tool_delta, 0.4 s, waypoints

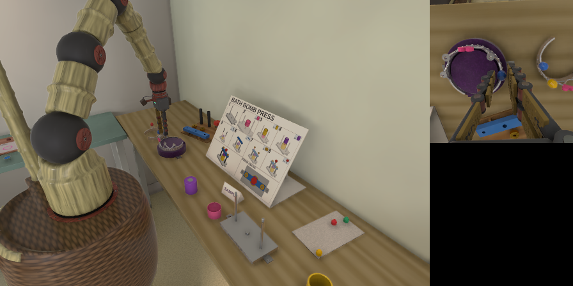R -270 597 1177, -1 100 1, -51 -1 86, 23. Base. Camera 687, -2 50 87, 100 3 0

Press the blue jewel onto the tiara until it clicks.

R499502482499500500477 B500500500
